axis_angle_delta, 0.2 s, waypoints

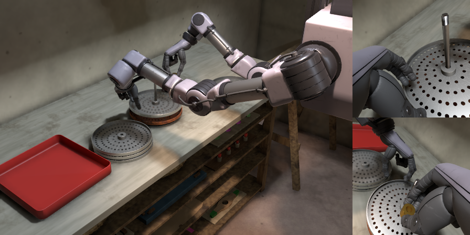R 626 -49 182, -17 26 -95, 81 59 2, 12, tips 14 32 124, 22 61 126, 5 59 124, -12 42 56, -28 40 51. L 704 98 96, -16 -25 -95, -81 58 -2, 49, tips 15 -15 124, 23 -79 125, 5 -79 125, -11 -40 66, -27 -38 59. Base. Camera -219 1122 866, 50 -69 -52, -82 -58 -1

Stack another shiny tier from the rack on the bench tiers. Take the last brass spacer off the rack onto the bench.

right position: -2.5 -2.0 -3.7; rotation: 0.05 0.83 0.56 0.4; gripper: 0.0; thumb: 0.6 2.6 -1.0; index: -0.1 -1.7 -0.6; middle: 0.0 -1.1 -0.4; ring: 0.0 0.1 0.0; little: 0.0 -0.1 0.1
left position: 0.8 -3.0 0.3; rotation: 0.32 -0.93 0.16 0.2; gripper: 4.9; thumb: 0.0 0.1 0.0; index: 0.0 -0.1 0.0; middle: 0.0 0.0 0.0; ring: 0.0 0.0 0.0; little: 0.0 0.0 0.0
base: 0.0 0.0 0.0
